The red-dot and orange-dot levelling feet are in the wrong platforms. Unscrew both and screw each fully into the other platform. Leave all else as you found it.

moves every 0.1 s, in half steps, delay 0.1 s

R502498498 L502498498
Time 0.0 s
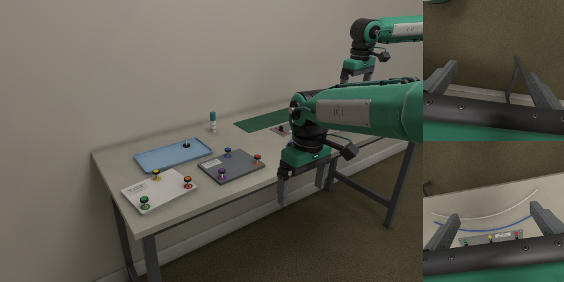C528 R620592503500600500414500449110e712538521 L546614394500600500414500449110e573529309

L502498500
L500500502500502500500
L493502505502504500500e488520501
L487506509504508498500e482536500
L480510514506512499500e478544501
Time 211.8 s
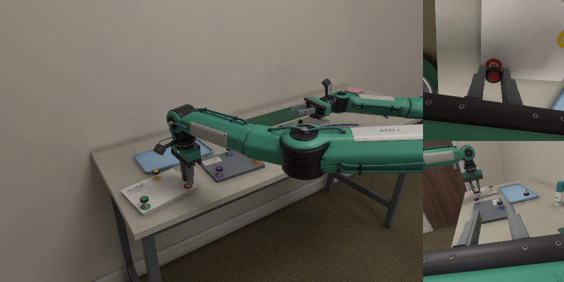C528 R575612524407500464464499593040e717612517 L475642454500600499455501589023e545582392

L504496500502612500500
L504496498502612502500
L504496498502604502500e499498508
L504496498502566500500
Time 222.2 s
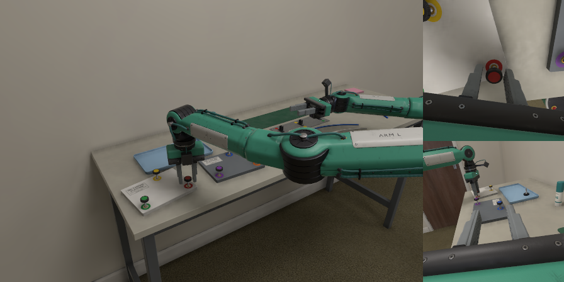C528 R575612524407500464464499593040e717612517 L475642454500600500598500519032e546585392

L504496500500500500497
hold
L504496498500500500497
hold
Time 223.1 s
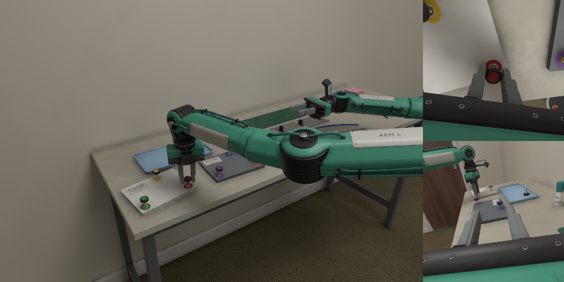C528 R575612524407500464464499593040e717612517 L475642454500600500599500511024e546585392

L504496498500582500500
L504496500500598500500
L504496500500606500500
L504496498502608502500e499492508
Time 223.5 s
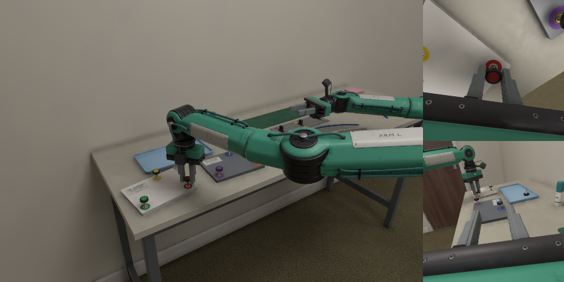C528 R575612524407500464464499593040e717612517 L475642454500600500583499445024e546585393

L504496498502608502500
L502496498500608500500
L504496498500608500500
L504496498500608500500
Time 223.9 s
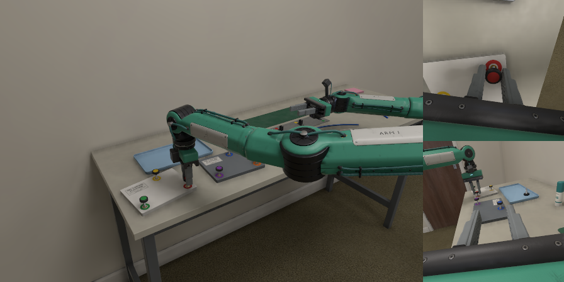C528 R575612524407500464464499593040e717612517 L475642454500600500527500404024e546584392

L504496496500610500500
L504496498500610502500
L504496498502608502500e499494506
L504496498502608500500
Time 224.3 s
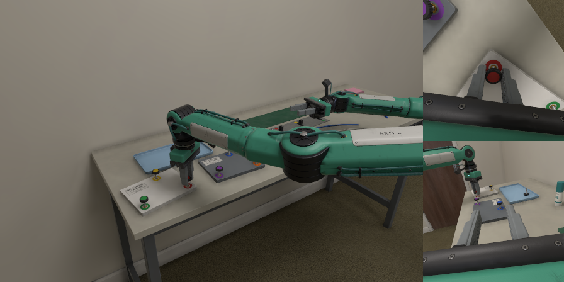C528 R575612524407500464464499593040e717612517 L475642454500600500440500420024e546583392

L504496498500608500500
L504496500500608500500
L506496501500608502500
L506498501500610502500
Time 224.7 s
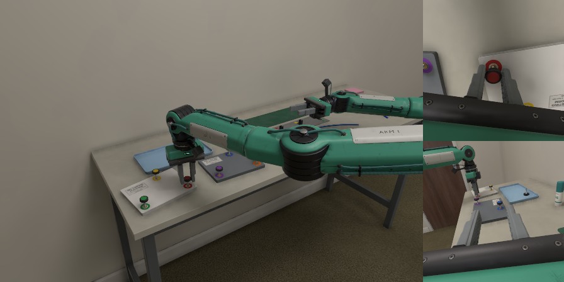C528 R575612524407500464464499593040e717612517 L474642454501600500403501478024e546583392

L504498498500610500500e502494514
L504498498502608500500
L502496498502608500500
L502496496500610500500
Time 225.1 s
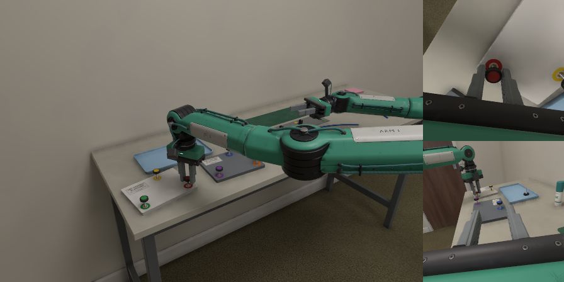C528 R575612524407500464464500593040e717613517 L475642454500600500417500555024e545582392

L504496498500610502500
L504498498502610502500
L504498498502610500500e503494510
L504498498500602500500
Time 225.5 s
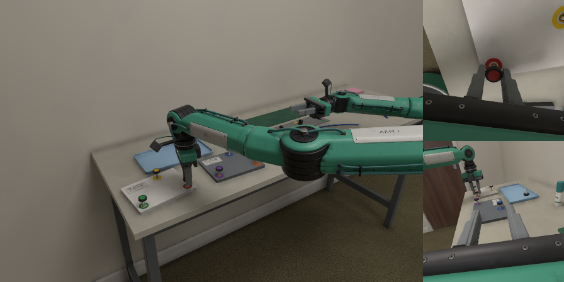C528 R575612524407500464464499593040e717612517 L475642454500600500484500599024e545583392

L502496500500564502500
hold
L504496498502504500500
hold
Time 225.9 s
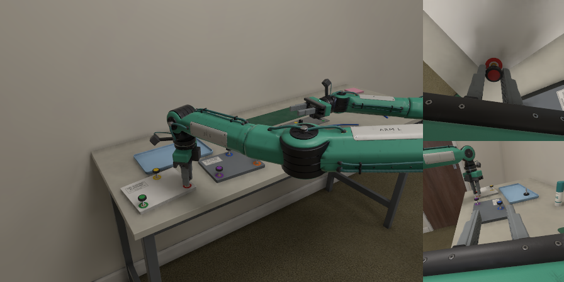C528 R575612524407500464464499593040e717612517 L475642454500600500522500598024e545582392

L504496498500500500500
hold
hold
L504496498500500500504
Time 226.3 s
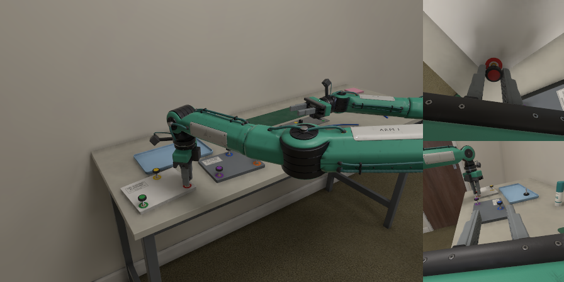C528 R575612524407500464464499593040e717612517 L475642454500600500522500598024e545582392

hold
L504496498500510500500
L504496498500518500500
hold
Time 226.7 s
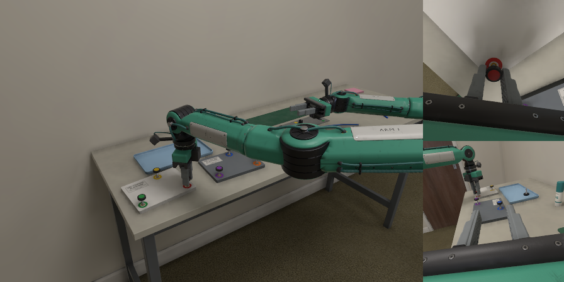C528 R575612524407500464464499593040e717612517 L475642454500600500526500596023e545582392

L504496498500506500500
hold
hold
L504496498500500502521
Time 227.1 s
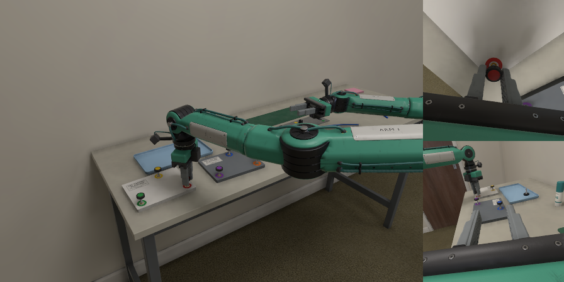C528 R575612524407500464464499593040e717612517 L475642454500600500530500595023e545582392

hold
hold
L504498498
L504496498
L504480498
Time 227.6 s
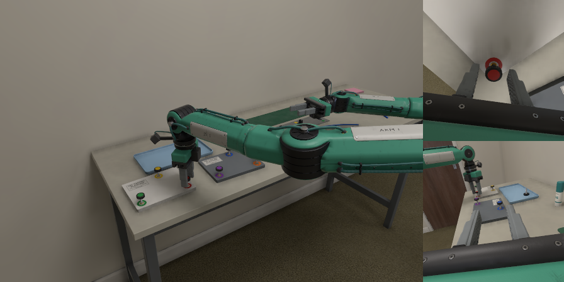C528 R575612524407500464464499593040e717612517 L475642454500600500530500595044e545582392

L504460498
L504434498
L504414498
L504408498
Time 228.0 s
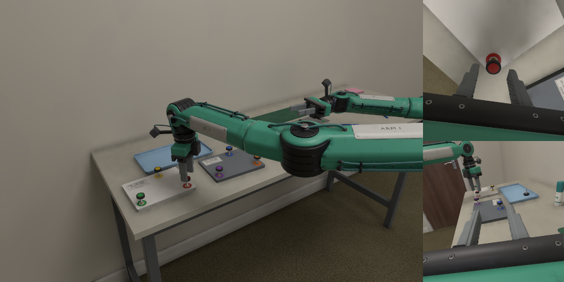C528 R575612524407500464464499593040e717612517 L475635454500600500530500595044e545579391

L504414500
L504432498
L504454498
L504476498
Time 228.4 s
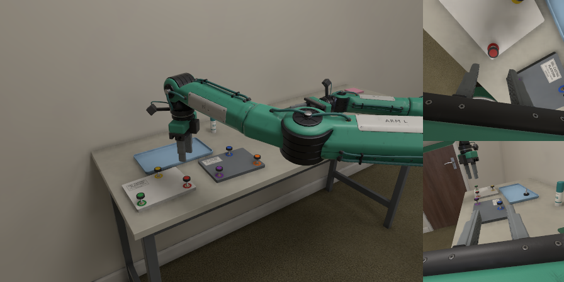C528 R575612524407500464464499593040e717612517 L475616454500600500530500595044e544571391

hold
hold
hold
hold
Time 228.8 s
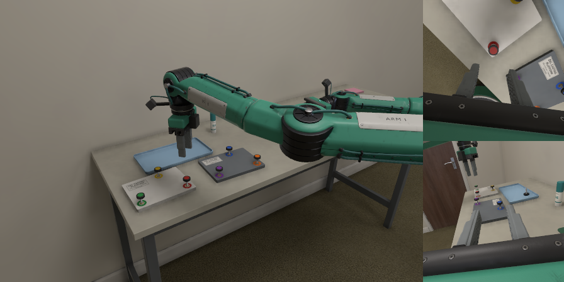C528 R575612524407500464464499593040e717612517 L475615454500600500530500595044e544570391

hold
hold
hold
hold
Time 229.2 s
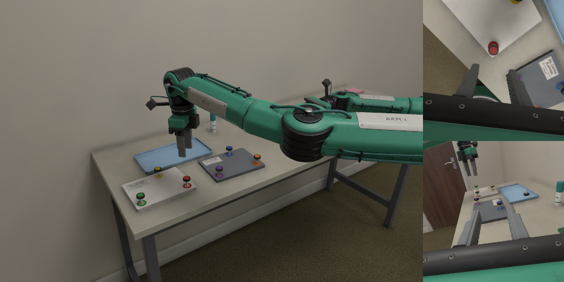C528 R575612524407500464464499593040e717612517 L475615454500600500530500595044e544570391

hold
hold
hold
hold
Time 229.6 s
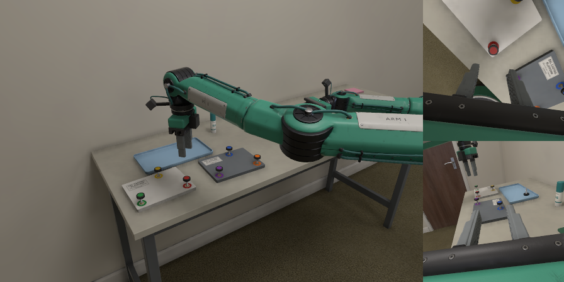C528 R575612524407500464464499593040e717612517 L475615454500600500530500595044e544570391

done
